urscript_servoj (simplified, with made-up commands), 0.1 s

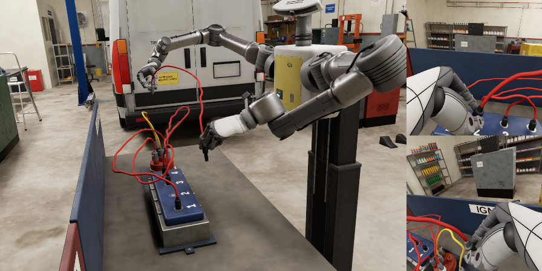R joints 96 89 -95 101 147 -38 11, 637 -311 370, -17 70 -70, 98 21 -2, 4, tips 16 37 134, 17 64 136, 7 49 67, -11 47 60. L joints 68 94 -102 140 -13 -46 155, 548 262 256, 40 -52 -75, -89 -40 -20, 5, tips 16 -35 134, 17 -63 135, 7 -49 67, -11 -47 60. Torso joints 829. Base. Camera 809 1255 604, -24 -93 -29, -96 26 -5
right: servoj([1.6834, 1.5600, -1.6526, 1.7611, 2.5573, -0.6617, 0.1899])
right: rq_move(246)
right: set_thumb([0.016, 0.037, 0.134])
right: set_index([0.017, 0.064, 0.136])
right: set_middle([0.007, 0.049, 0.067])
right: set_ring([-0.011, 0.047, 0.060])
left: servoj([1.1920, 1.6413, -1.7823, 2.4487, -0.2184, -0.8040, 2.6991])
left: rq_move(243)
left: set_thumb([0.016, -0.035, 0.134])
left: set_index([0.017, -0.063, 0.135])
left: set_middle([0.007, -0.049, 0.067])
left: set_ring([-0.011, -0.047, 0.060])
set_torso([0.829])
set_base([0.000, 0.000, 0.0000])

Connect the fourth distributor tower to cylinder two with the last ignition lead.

right: servoj([1.4594, 1.3996, -1.4162, 1.5419, 2.6093, -0.7664, 0.0884])
right: rq_move(255)
right: set_thumb([0.022, 0.074, 0.116])
right: set_index([0.024, 0.027, 0.116])
left: servoj([1.1445, 1.5821, -1.7725, 2.4336, -0.2650, -0.9250, 2.8042])
left: rq_move(255)
left: set_thumb([0.019, -0.055, 0.128])
left: set_index([0.020, -0.046, 0.128])
left: set_ring([-0.011, -0.046, 0.060])
set_base([0.000, 0.000, 0.0004])
